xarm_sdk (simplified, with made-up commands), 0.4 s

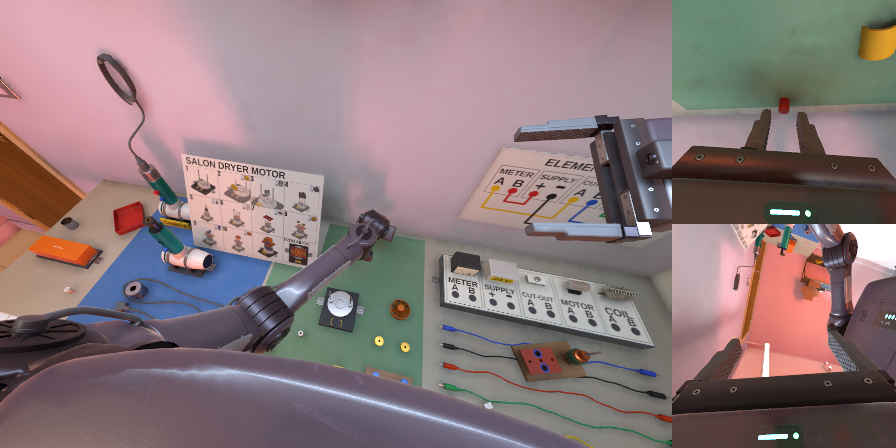R 381 -165 553, -5 98 -19, -93 -11 -34, 110. L 634 -26 39, 51 -11 -85, 20 98 0, 32. Base. Camera 127 12 756, 57 13 -81, 21 -98 0
right.set_servo_cartesian([381.4, -165.3, 552.8, -118.7, 67.2, -24.0])
right.set_gripper_position(850)
left.set_servo_cartesian([633.6, -25.5, 39.4, 179.9, 31.7, 168.1])
left.set_gripper_position(245)
base.move(0.0, 0.0, 0.0)

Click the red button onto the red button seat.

right.set_servo_cartesian([381.3, -165.2, 553.0, -118.8, 67.1, -24.0])
left.set_servo_cartesian([638.7, -27.0, 28.7, 180.0, 31.7, 168.1])
base.move(0.1, 0.0, 0.0)
